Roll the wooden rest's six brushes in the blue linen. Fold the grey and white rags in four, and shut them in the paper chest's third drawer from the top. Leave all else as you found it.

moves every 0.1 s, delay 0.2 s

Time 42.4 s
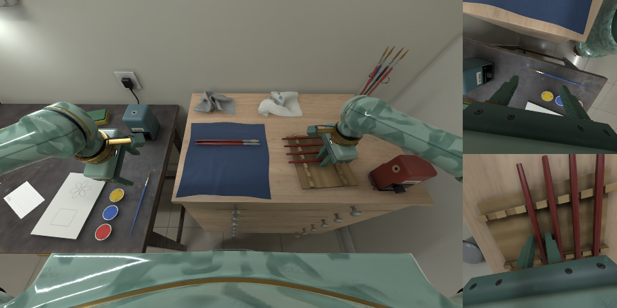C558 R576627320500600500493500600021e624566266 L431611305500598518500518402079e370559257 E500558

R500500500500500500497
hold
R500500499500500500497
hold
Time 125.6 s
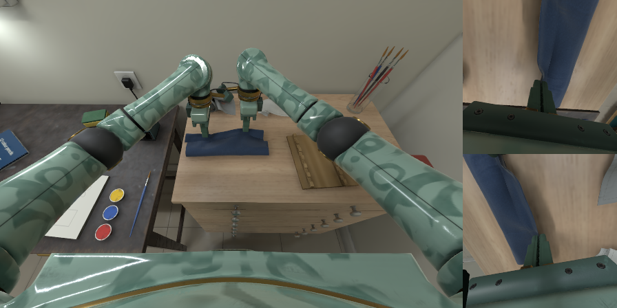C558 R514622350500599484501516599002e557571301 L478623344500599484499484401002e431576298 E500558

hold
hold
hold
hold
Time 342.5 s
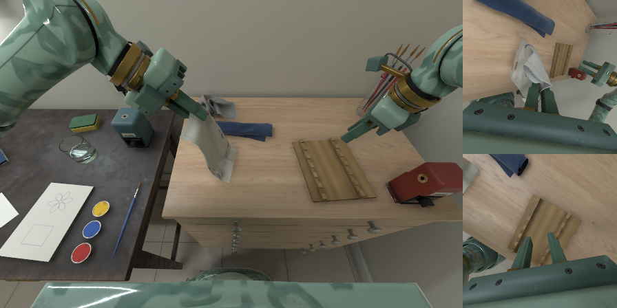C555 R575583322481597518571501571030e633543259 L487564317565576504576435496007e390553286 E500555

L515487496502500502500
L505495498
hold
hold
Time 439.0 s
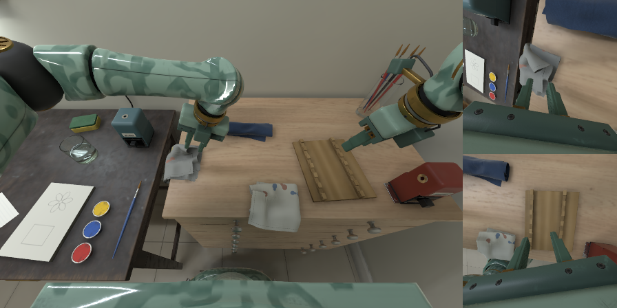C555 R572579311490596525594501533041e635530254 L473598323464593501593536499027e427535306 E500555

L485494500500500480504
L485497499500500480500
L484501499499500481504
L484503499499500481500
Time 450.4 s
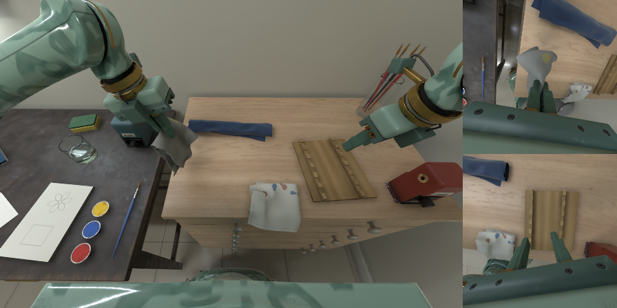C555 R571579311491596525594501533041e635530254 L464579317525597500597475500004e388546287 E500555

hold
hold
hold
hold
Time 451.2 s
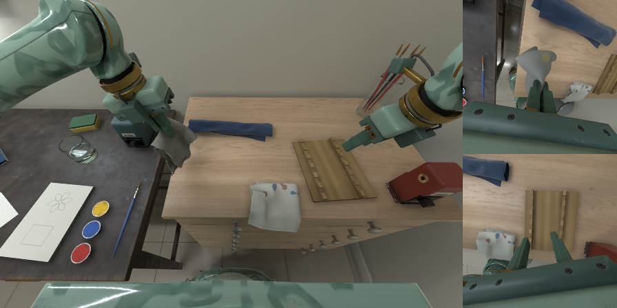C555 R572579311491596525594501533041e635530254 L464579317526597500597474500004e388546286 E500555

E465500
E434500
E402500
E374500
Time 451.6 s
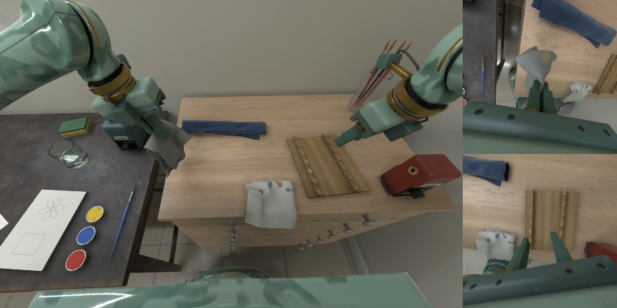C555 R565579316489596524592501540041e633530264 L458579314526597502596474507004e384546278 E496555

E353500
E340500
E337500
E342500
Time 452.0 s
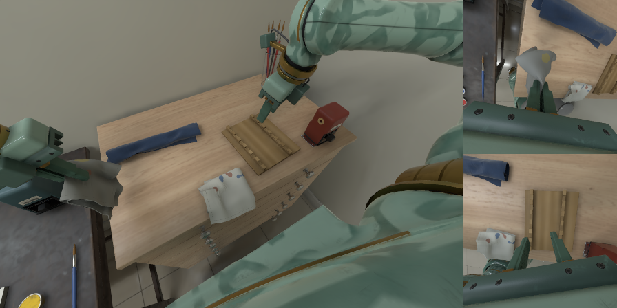C555 R515579337478596515559501581041e599530325 L422579282521597515580474554004e376546214 E466555

E357500
E381500
E411500
E446500
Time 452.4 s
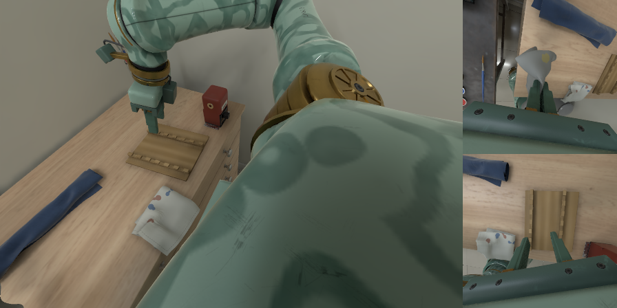C555 R447579323474596499498501600041e521530365 L407579224508597524531474592004e413546142 E428555

hold
hold
hold
hold
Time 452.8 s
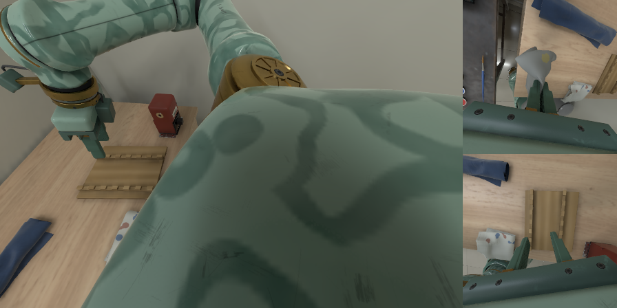C555 R427579308475596492474501597041e488530366 L412579201502597526508474596004e437546123 E414555

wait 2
E501500
E512499
E535498
E566496
E598494
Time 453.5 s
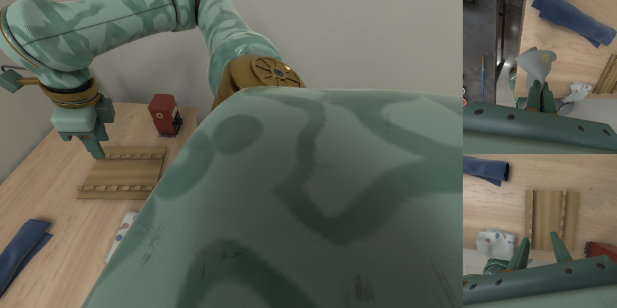C555 R428579309475596493475501597041e490530367 L411579203502597526509474596004e435546124 E415555

E626493
E647492
E660491
E663490
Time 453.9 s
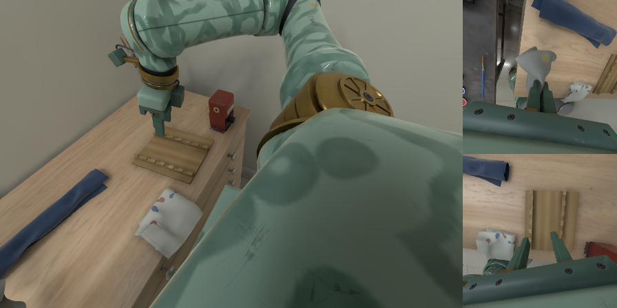C553 R465579331474596504516501599041e545530359 L408580240512597523547474585004e398547159 E439554

E657491
E642492
E619493
E589495
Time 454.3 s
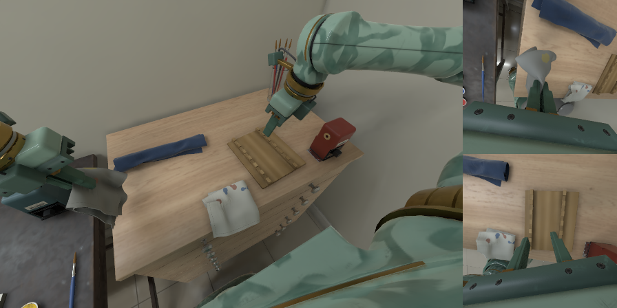C551 R536580331482596519574501567041e616531302 L434581296524597510589474537004e376547238 E478551

E555497
hold
hold
hold
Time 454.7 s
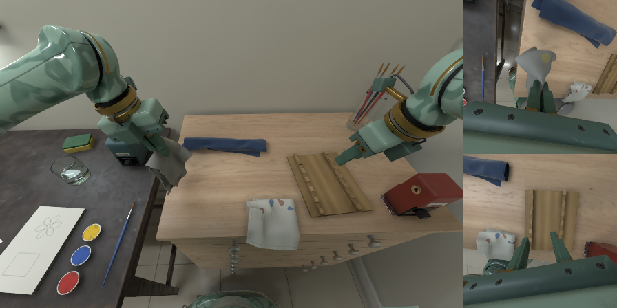C550 R570580311490596524594501535041e634531255 L463581315526597501597474502004e387548283 E499550

hold
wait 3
B495500500
B485499500
B473497500
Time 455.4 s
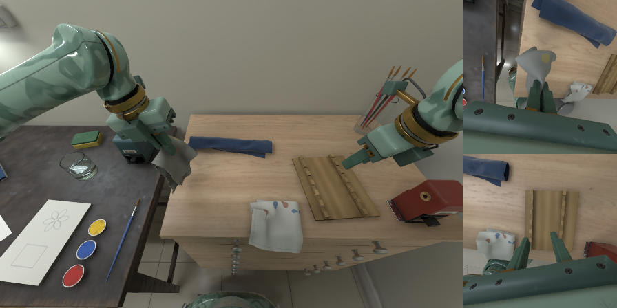C550 R572580309491596525594501533041e635531252 L464581316526597500597474500004e388548285 E500550

B462496500
B453496500
B445495500
B438494500
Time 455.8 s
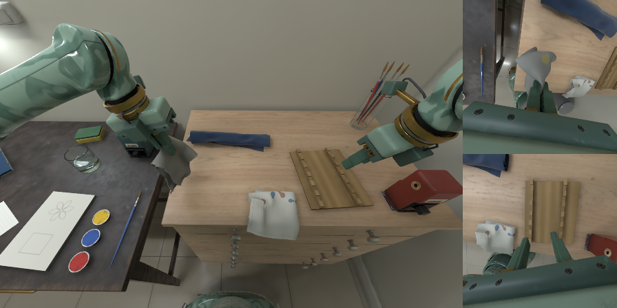C550 R572580309491597524594501533041e635531252 L464581316526597500597474500004e388548285 E500550

B434494501
B432494501
B432494500
B434494500
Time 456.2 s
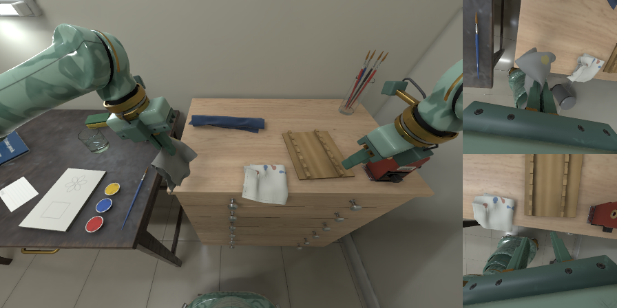C550 R572580309491596524594501533041e634531253 L464581316526597500597474500004e388548285 E500550

B439494500
B446495500
B454496500
B463497500
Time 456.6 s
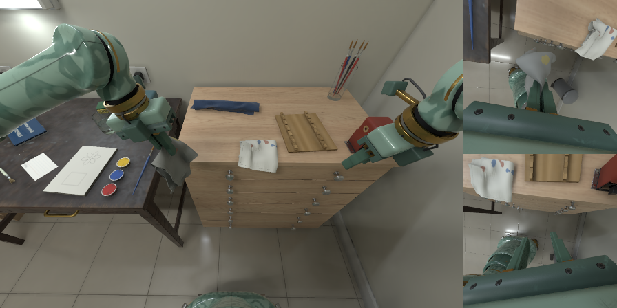C550 R572580310491596525594501533041e635531253 L464581316526597500597474500004e388548286 E500550

B474498500
B486499500
hold
hold
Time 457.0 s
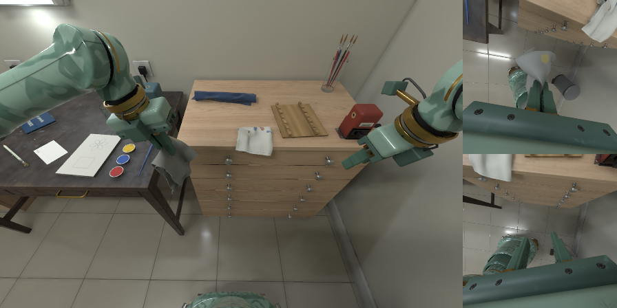C550 R572580310491596525594501533041e635532253 L464581316526597500597474500004e388548286 E500550

L500500501
hold
hold
hold
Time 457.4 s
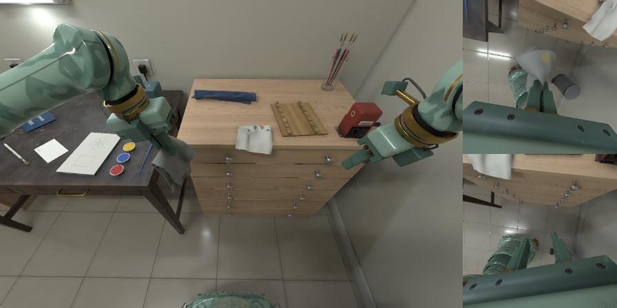C550 R572580309491597524594501533041e635531252 L464581316526597500597474500004e388548285 E500550

hold
hold
hold
hold
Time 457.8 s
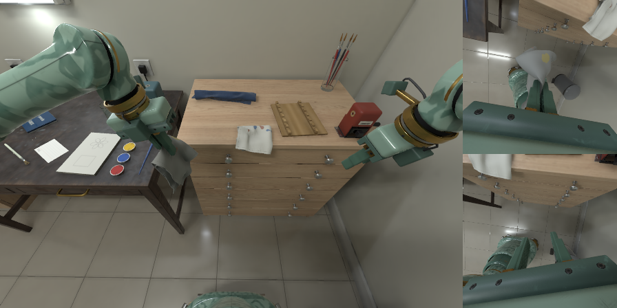C550 R572580309491596525594501533041e635531252 L464581316526597500597474500004e388548285 E500550

hold
hold
hold
hold
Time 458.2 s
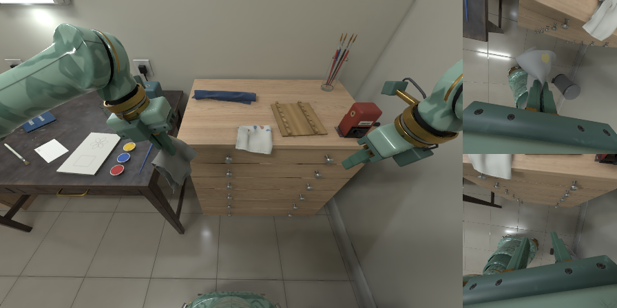C550 R572580309491596525594501533041e635531252 L464581316526597500597474500004e388548285 E500550

R506510507505502501503 L504499503
R512520514510505502505 L509499505500500499500
R516526517513506502500 L512499507500500498500
R516525518513506502500 L512499507
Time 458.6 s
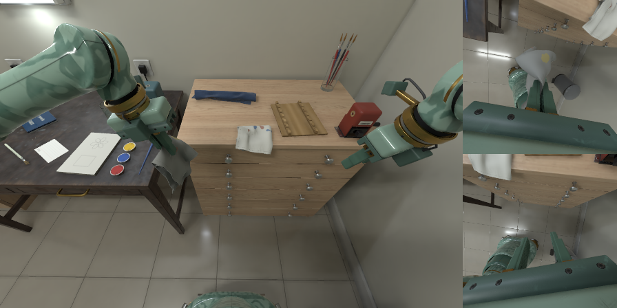C550 R572582311490596527595500532044e635532252 L465581317526597500597474500004e389548286 E500550

R516525518513505502500 L510499507501500499500
R516525518514506502505 L510499507501500498500
R516525517514506502500 L511498507
R516524517514506502500 L511498507500500498500
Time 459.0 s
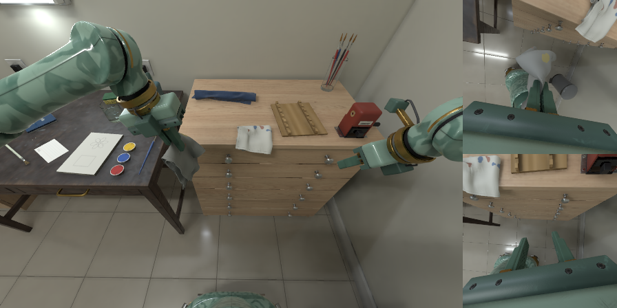C550 R579592318491589544597498524046e637538245 L470581320528596500596472500004e393548289 E500550

R517524517513506502500 L511499507
R516524517513506502505 L511499507500500498500
R516524517514506502500 L511499507
R516524517514506502500 L511499507500500499500
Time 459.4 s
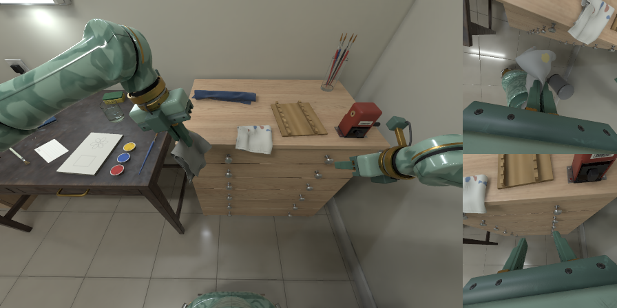C550 R585603326493579561599497515051e638541241 L474580323530595500595470500004e396549291 E500550

R516524517513506502500 L511499507500500499500
R516524517513505502505 L511499507500500498500
R516524516513505502500 L511499506
R515522515512505502500 L510499506501500498500
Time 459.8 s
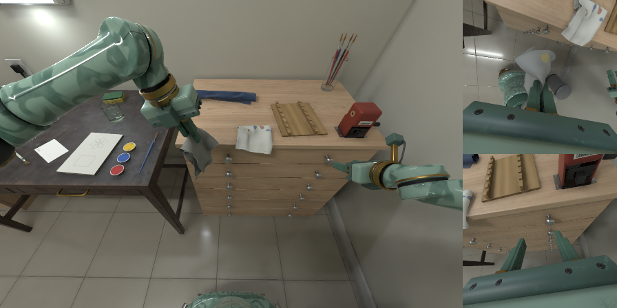C550 R592613333497566575600498506056e637545243 L479580326532595500595468500004e400549294 E500550

R509513509508504501500 L506499504
R503505503
hold
L500499499
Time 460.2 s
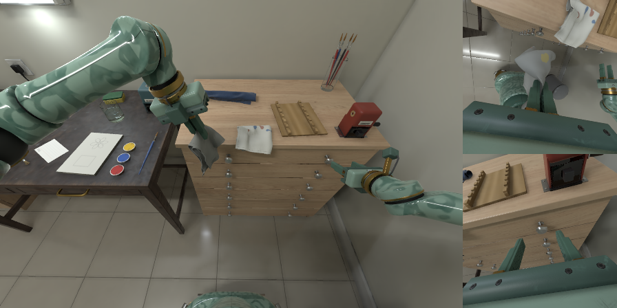C550 R598622339500554584600500500061e636550247 L483580329534594500594466499004e403550296 E500550

hold
hold
hold
hold
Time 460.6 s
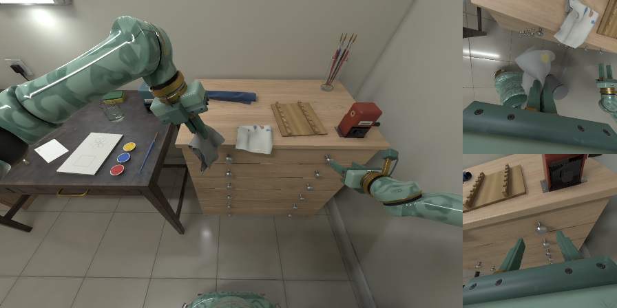C550 R598622339501553585600500499061e636551247 L483580329534594500594466499004e403550296 E500550

hold
L500500499499500500500
R499502499 L500502500
R499507499e501509499 L500507500e498502502
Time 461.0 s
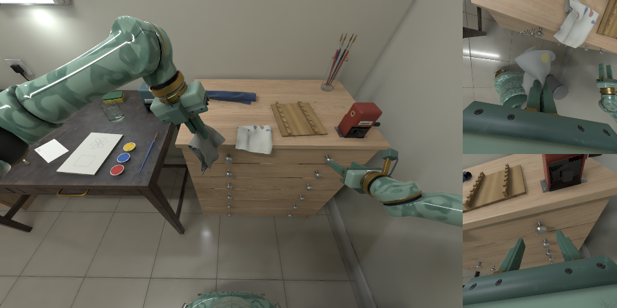C550 R598622339501553585600500499061e636551248 L483580329534594500594466499004e404550296 E500550

R500513500e501517497 L500513500e496504504
R501518500e502522497 L499517500e494509505
R500521500e502524498 L499520501e495512506
R500525499500500500500e501526500 L500525500e495516507
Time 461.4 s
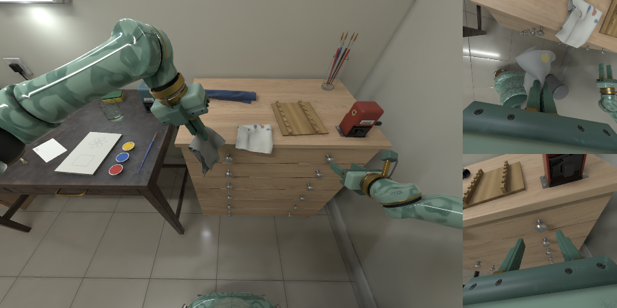C550 R598623338501554584600500499061e636552246 L483581328534594499594466499004e403549295 E500550

R500527500e501527501 L500527500499500500500e496518507
R500525500e501525501 L500526500e496519507
R500522499e501522501 L500522499e496519507
R500519499500500500500e502520501 L500519499e496517507
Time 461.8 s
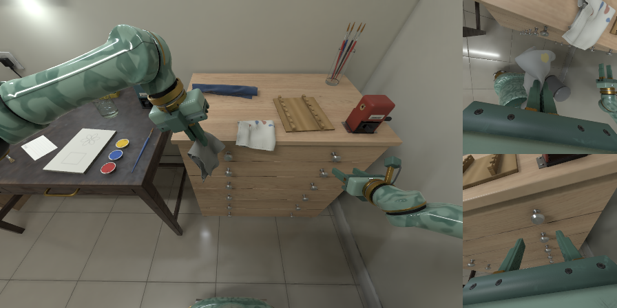C550 R598624333501554584600500499061e636555241 L483582323534594499594466500004e400547293 E500550

R500520500e502520502 L500520499e496518507
R500521500e501520503 L499521500e496519507
R500520500e501519503 L499521500e497518507
R500519499e501518502 L500519500e497517507
